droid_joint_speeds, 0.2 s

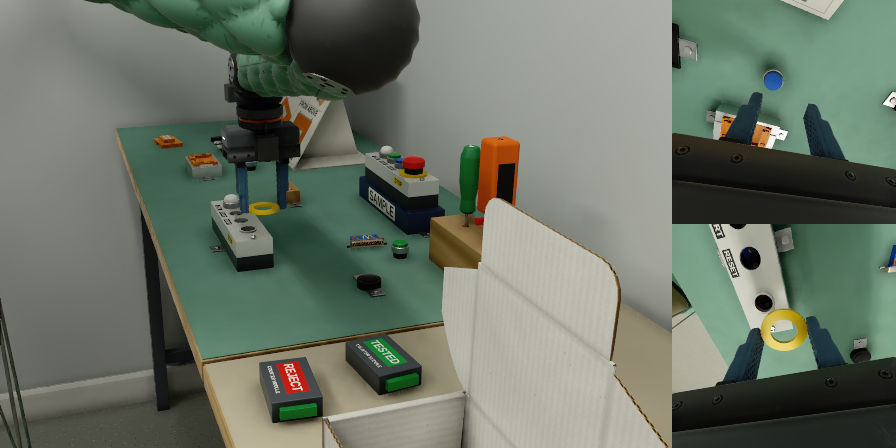R joints 60 67 -88 133 -117 79 0, 506 -286 102, 0 0 -100, 93 -37 0, 49. L joints 82 38 -106 96 81 -70 -136, 786 158 82, 0 0 -100, -29 -96 0, 48. Torso joints 844. Base. Camera -188 -1269 498, 61 71 -34, 76 -65 0

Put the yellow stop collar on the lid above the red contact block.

[-0.09, -0.19, -0.04, 0.04, -0.15, 0.05, 0.23, 0.65, 0.00, 0.00, -0.07, -0.12, 0.02, 0.10, -0.41, 0.57, 0.000, 0.000, 0.000, 0.00]
